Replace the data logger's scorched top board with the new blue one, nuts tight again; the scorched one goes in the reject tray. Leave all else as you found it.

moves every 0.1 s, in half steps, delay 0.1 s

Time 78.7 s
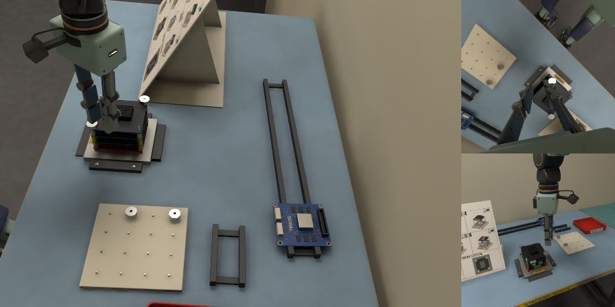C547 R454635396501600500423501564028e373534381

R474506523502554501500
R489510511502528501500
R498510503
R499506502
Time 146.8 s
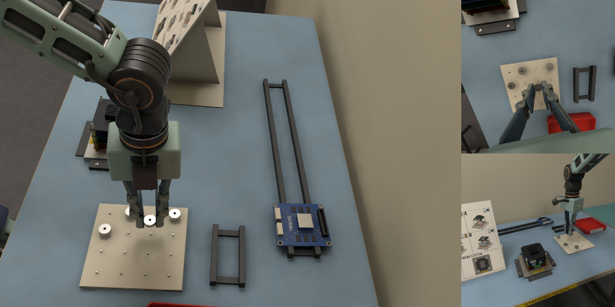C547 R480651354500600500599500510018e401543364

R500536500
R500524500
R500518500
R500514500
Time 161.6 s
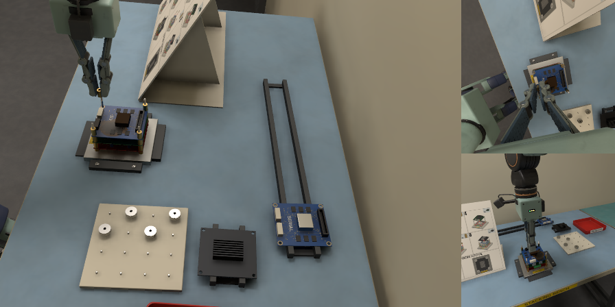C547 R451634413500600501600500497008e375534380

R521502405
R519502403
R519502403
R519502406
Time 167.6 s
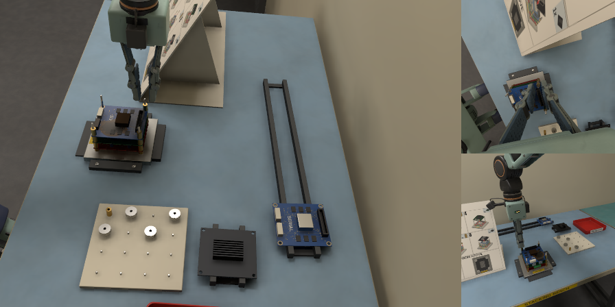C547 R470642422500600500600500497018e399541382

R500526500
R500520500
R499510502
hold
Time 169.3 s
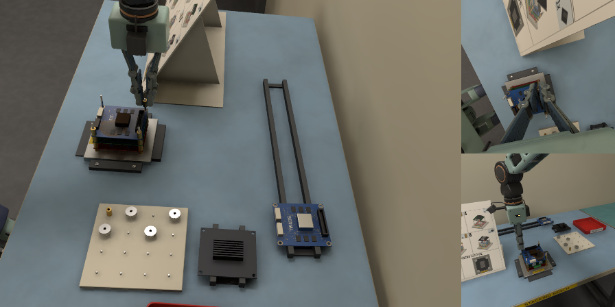C547 R470644422500600500600500497008e399541382

R504460475
R508470453
R512484429
R515494413
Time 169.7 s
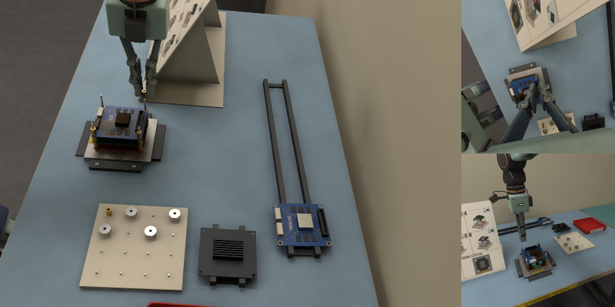C547 R471635417500600500600500497008e395540380

R517500407
R516500404
R515500405
R515500408
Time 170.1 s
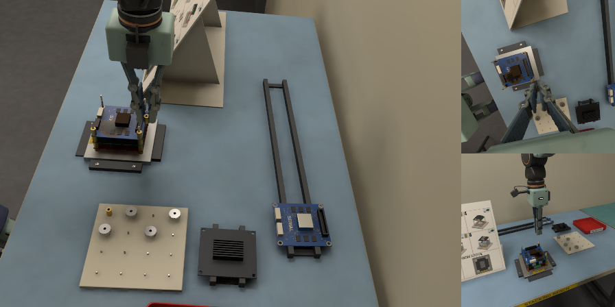C547 R474635396500600501600500497008e393539375

R517502407
R516508404497500500500
R515528415
R512550429
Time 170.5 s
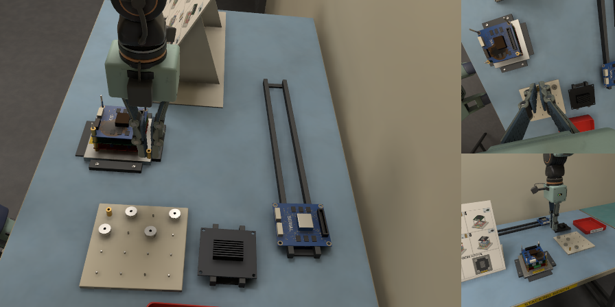C547 R478635376500600500600500497008e394539370

R507564455
R503568480
R502554494
R498532499
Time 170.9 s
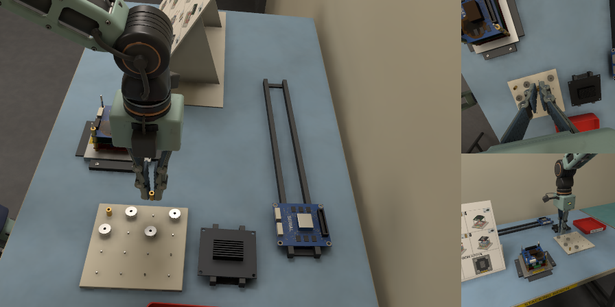C547 R480648365500600500600500497008e400542366

R499514502
R500506503
R500504500
hold
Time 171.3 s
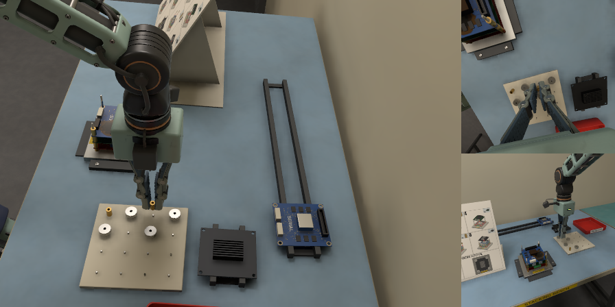C547 R480653365500600500600500497008e401543365

hold
hold
hold
R499514502
R499526502
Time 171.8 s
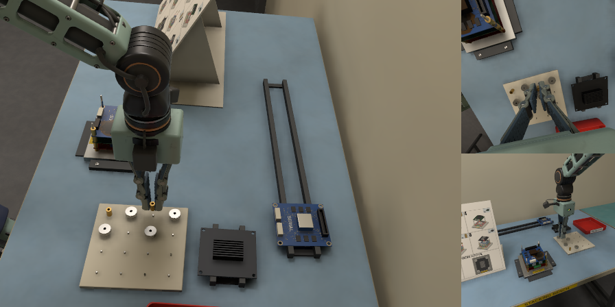C547 R480653365500600500600500497008e402543365

R500526500
R501518498
R500512500
R500510500
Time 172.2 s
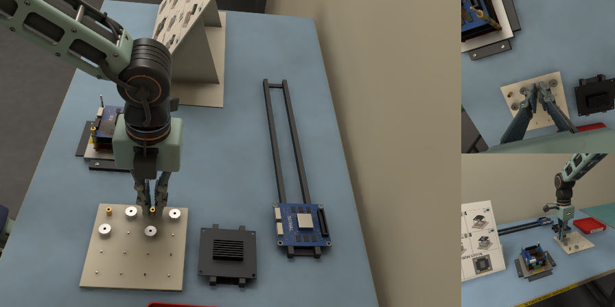C547 R479658365500600500600500497008e404544365

R500506500
R500502500
hold
hold
R500502500500500500510
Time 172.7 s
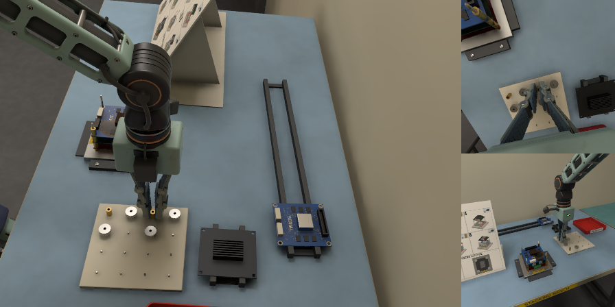C547 R479659365500600500600500497008e404545365

hold
R500500500
hold
R500492500
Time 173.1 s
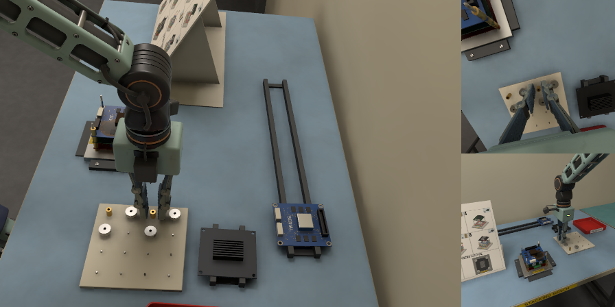C547 R479660365500600500600500497018e404545365

R500482500
R500464500
R500442500
R499424507
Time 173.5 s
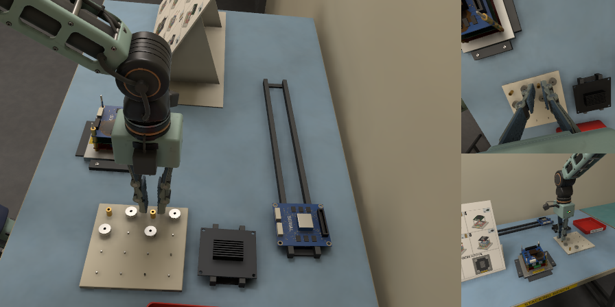C547 R479654365500600499600500497018e402544365

R495416519
R488430544
R479458572
R475486592
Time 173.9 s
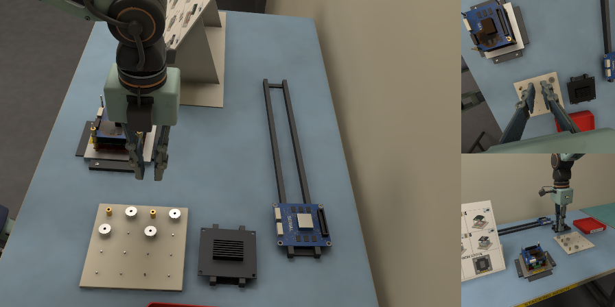C547 R478638372500600500600500497018e395540369

R472498598
R475500592
R475500587
R480504568
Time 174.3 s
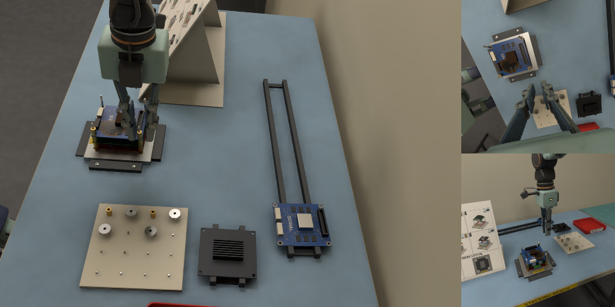C547 R472637392500600499600500497018e391538374

R489510537
R497512518
R498508506
hold
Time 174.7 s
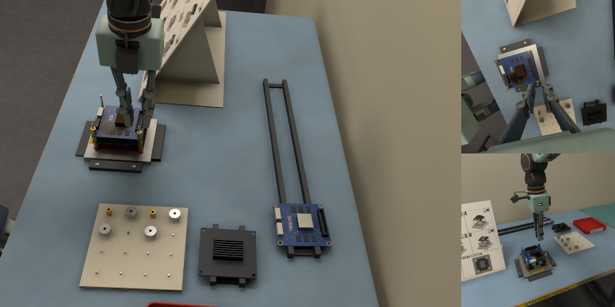C547 R470639400500600499600500497018e391538377

R500500500
hold
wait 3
R500512500
R500524500
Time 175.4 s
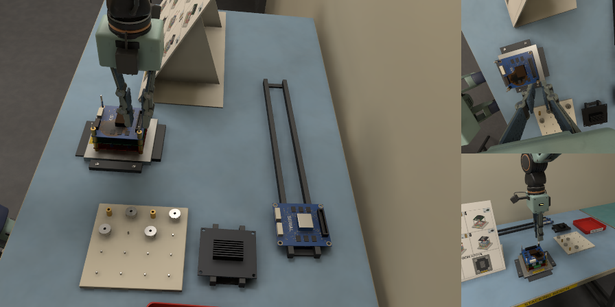C547 R470639400500600500600500497018e391538377

R502532501
R500530500
R500526500
R500520500
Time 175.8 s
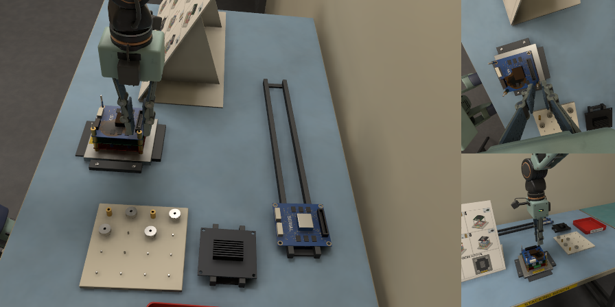C547 R470645400500600500600500497018e394539376

hold
hold
R500500500500500500482
hold
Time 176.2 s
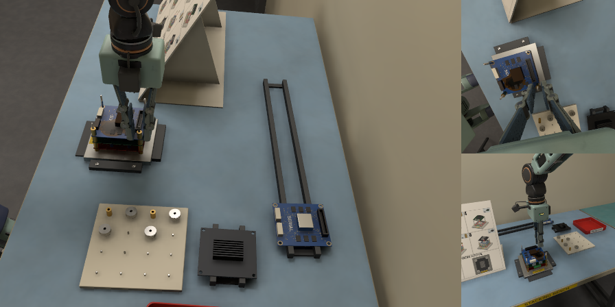C547 R470647400500600500600500497018e395539376

hold
hold
hold
hold
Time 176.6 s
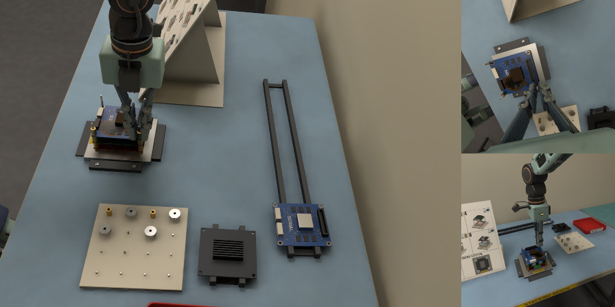C547 R470647400500600500600500497008e395539376

hold
hold
R500484500
R500466500
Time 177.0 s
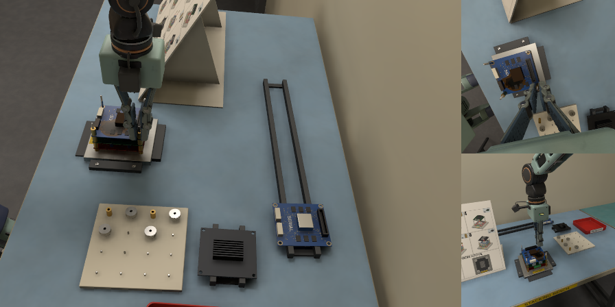C547 R470647400500600500600500497008e395539376

R500456500
R501454496
R500460477
R501470453
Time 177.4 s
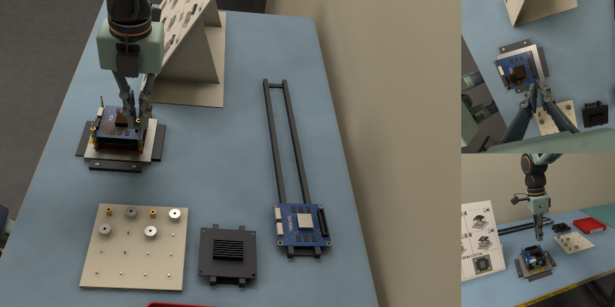C547 R470639400500600500600500497008e391538377

R499482426
R501496410
R500500402
R501502404500500500500
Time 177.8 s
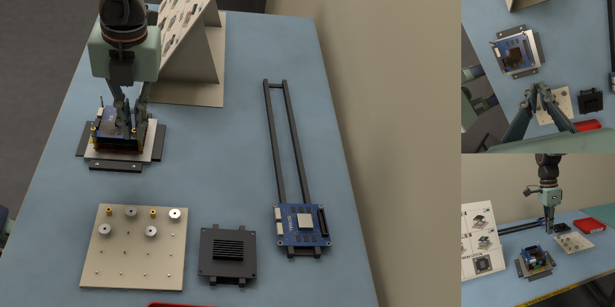C547 R470634385500600500600500497008e387537374

R501502404
R501506407
R501526414
R500548432
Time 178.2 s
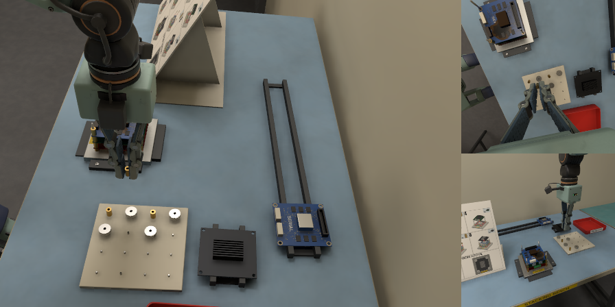C547 R470635364500600501600500497008e387537370

R499566459
R501570483
R500554497
R500532500
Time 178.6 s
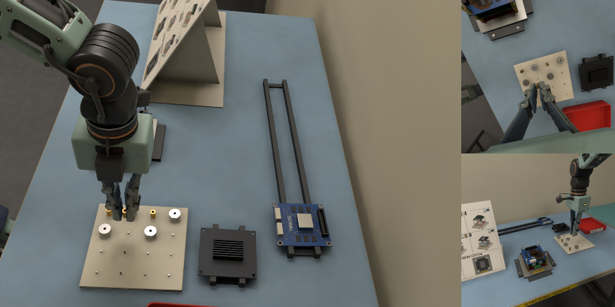C547 R470648354500600500600500497008e392539365

R500514500
R500506500
hold
hold
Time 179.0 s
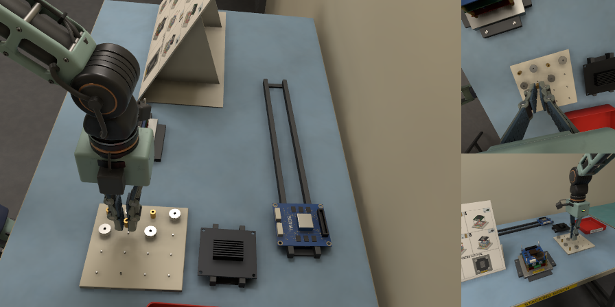C547 R470653354500600500600500497008e394540365

hold
hold
R500500500
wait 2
R500516500
R502528501
R502526501
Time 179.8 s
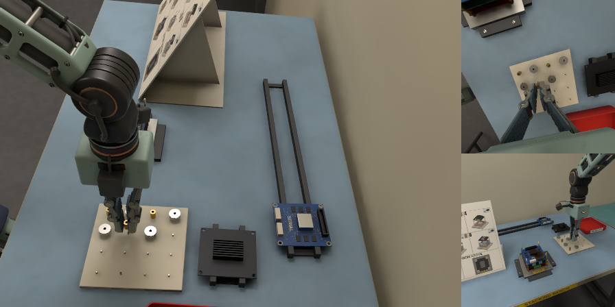C547 R470655354500600500600500497008e395540365

R499518502
R500514500
R500510500
R500506500
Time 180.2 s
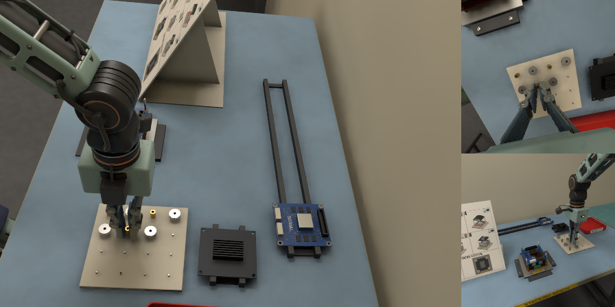C547 R470659354500600500600500497008e397541364

hold
hold
R500500500
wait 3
R500500500500500500510
hold
hold
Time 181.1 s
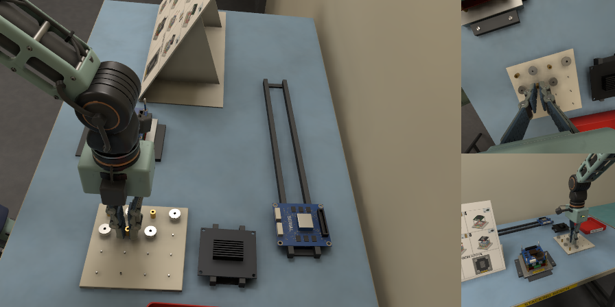C547 R470659354500600500600500497009e397541364

hold
R500496500
R502486501
R502470501
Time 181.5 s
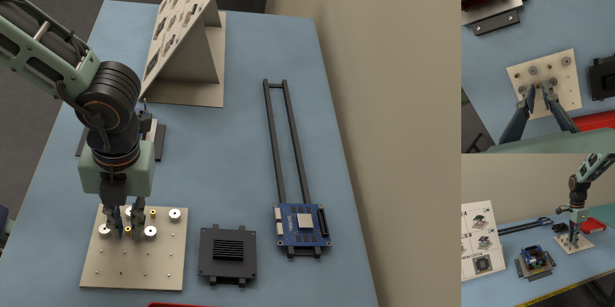C547 R470659354500600500600500497018e397541364

R500446500
R495426506
R488416526
R478426548
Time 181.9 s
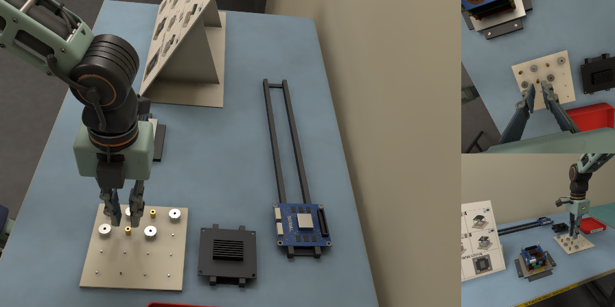C547 R470648354500600500600500497018e392539366

R466456570
R459482585
R458496594
R456500595
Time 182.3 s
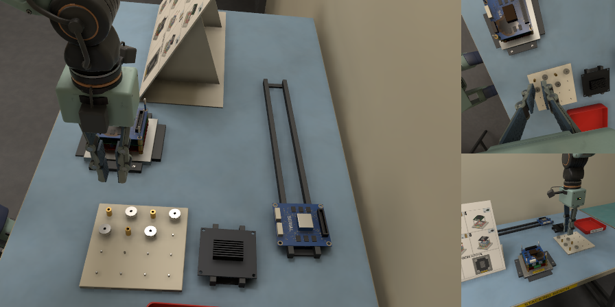C547 R463637369500600500600500497018e381535373

R456500593
R459498589
R461500586
R468504571
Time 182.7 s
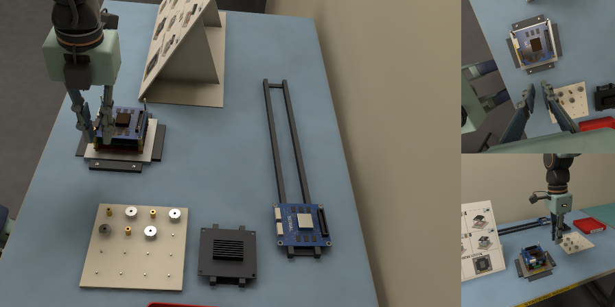C547 R453637390500600499600500497018e373533378

R480508545
R488512521
R497508508
R500504503
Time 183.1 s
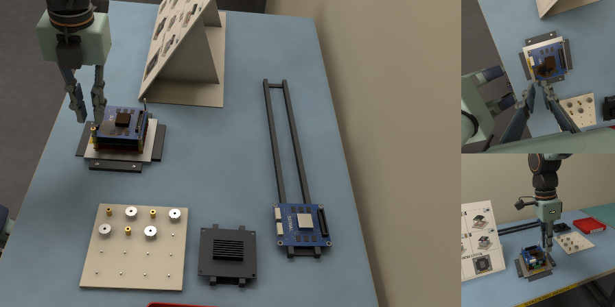C547 R448638401500600499600500497018e371533380

hold
hold
hold
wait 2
R498512499
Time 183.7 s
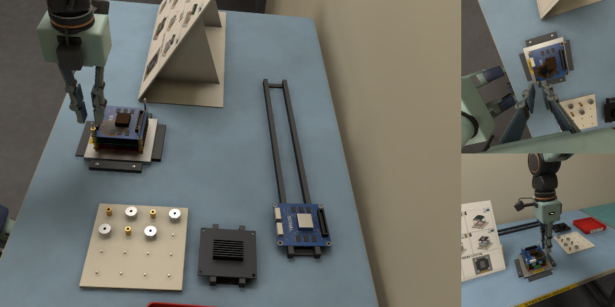C547 R448639401500600500600500497018e371533380

R498524499
R500530500
R500530500
R499526502
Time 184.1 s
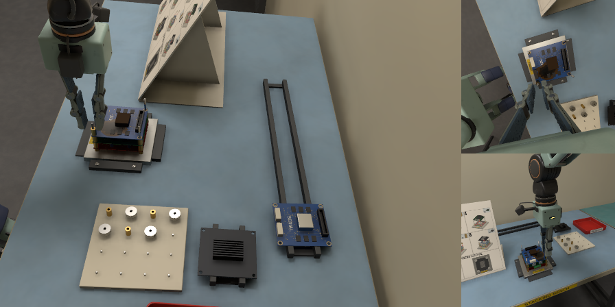C547 R448643401500600500600500497018e373533379

R499520502
R500510500
hold
R500500500
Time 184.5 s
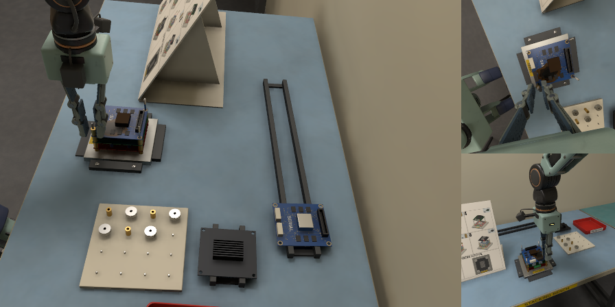C547 R448648401500600500600500497018e375534379

R500500500500500500482
hold
hold
hold
hold
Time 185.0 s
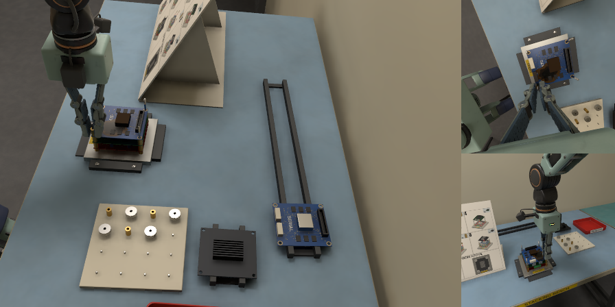C547 R448648401500600500600500497009e375534379

hold
hold
hold
R500484500
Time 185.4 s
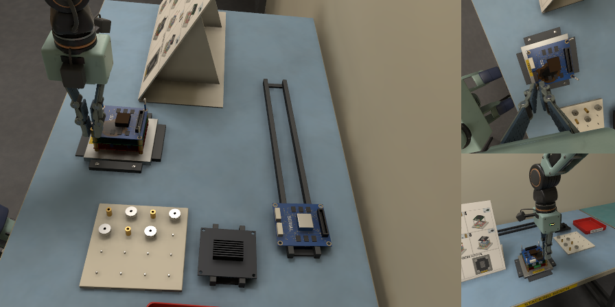C547 R448648401500600500600500497008e375534379

R500466500
R500456500
R502454497
R518460481
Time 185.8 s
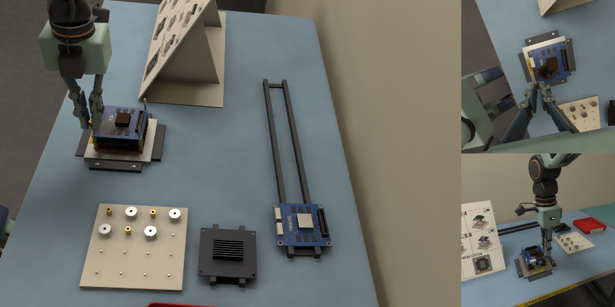C547 R448641401500600500600500497008e372533380

R535470461
R551486444
R560496430
R564500423
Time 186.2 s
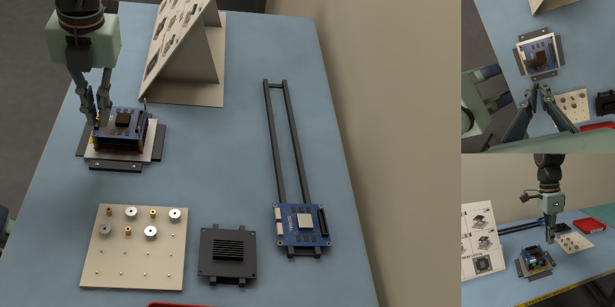C547 R455635393500600500600500497008e375534378

R567502423
R567502423
R566500425
R566500425
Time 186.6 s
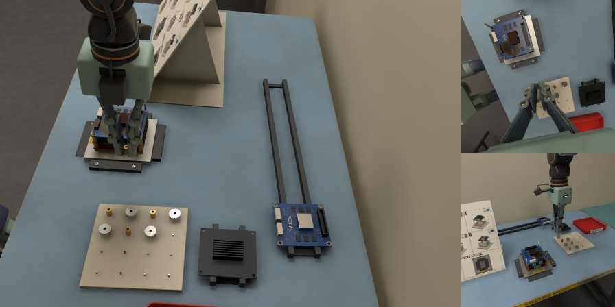C547 R470635376499600500600501497008e387537373

R565506426
R560526430
R553544438
R536564460
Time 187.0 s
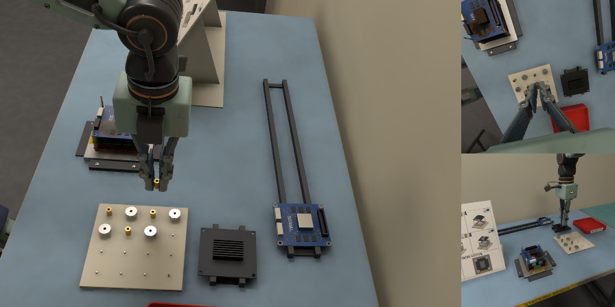C547 R482636362499600500600501497008e400543366

R519574479
R508556493
R501534498
R499518502
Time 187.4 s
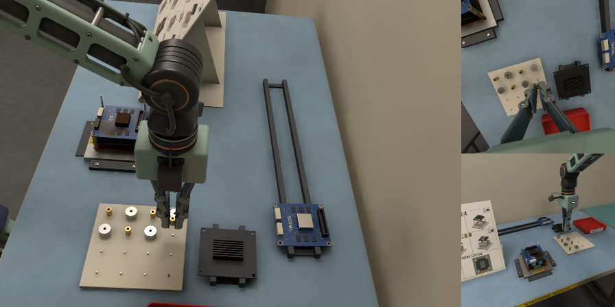C547 R489651353500600500600500497008e408548362

hold
hold
R500500500
hold
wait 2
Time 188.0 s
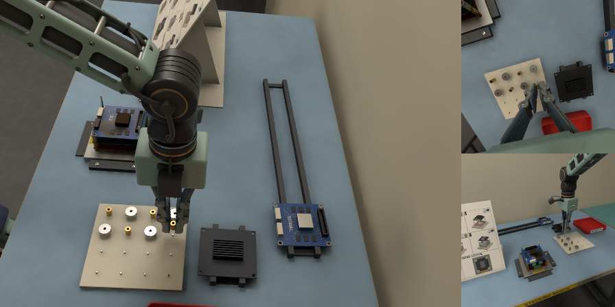C547 R489653353500600500600500497008e409548361

R499514502
R499528502
R500528500
R500520500
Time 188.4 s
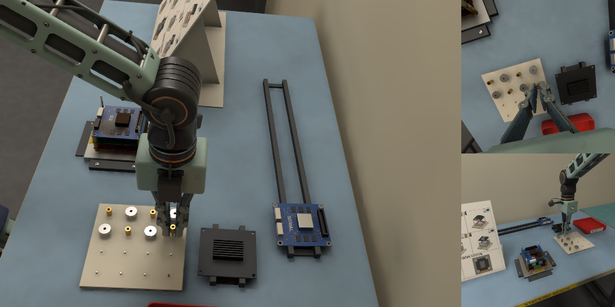C547 R489656354500600500600500497008e410549361

R499514502
R500510500
hold
hold
